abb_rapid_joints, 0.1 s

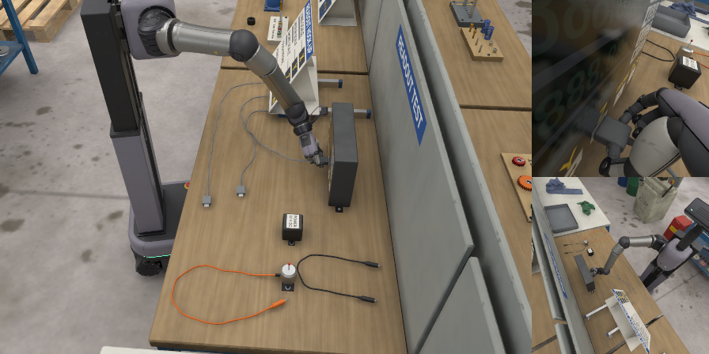R joints 102 31 13 77 65 46 8, 557 -405 52, 53 -10 -84, -24 -97 -4, 13, tips 11 21 91, 14 57 92, 5 38 52, -8 36 47. Torso joints 845. Base. Camera 190 -1521 1135, 11 70 -71, 99 -15 0
MoveAbsJ [101.8,30.6,12.6,77.4,65.0,46.1,7.5], vmax, fine, tool0;
g_MoveTo 13.5;
Set_thumb [10.8,21.1,90.6];
Set_index [14.2,56.9,92.0];
Set_middle [5.0,37.5,52.4];
Set_ring [-8.1,35.6,47.2];
Set_torso [845.0];
Set_base [0.0,0.0,0.0];

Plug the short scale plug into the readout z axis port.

MoveAbsJ [101.3,30.3,13.1,75.9,65.7,45.9,6.5], vmax, fine, tool0;
g_MoveTo 0.0;
Set_thumb [16.0,38.9,81.8];
Set_index [18.4,37.2,80.7];
Set_middle [5.0,37.5,52.3];
Set_ring [-8.1,35.6,47.1];
Set_base [0.2,0.0,0.0];
